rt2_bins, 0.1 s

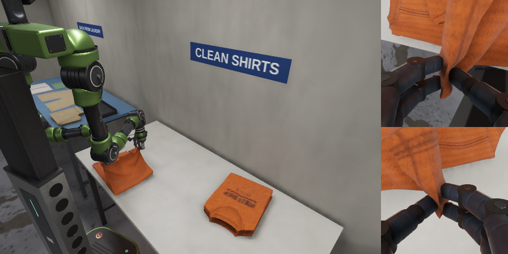R 446 -109 167, 14 39 -91, 31 85 42, 0, tips 0 -14 144, 12 4 146, -12 3 147. L 228 -29 167, 14 40 -91, -31 -85 -42, 3, tips 0 12 145, 12 -9 147, -12 -8 147. Base. Camera -496 -983 1017, 77 40 -50, 46 -89 -1

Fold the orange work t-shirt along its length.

0 128 128 128 128 128 128 255 128 128 128 128 128 128 128 128 128 128 128 128 128 128 128 255 128 128 128 128 128 128 128 128 128 133 141 128
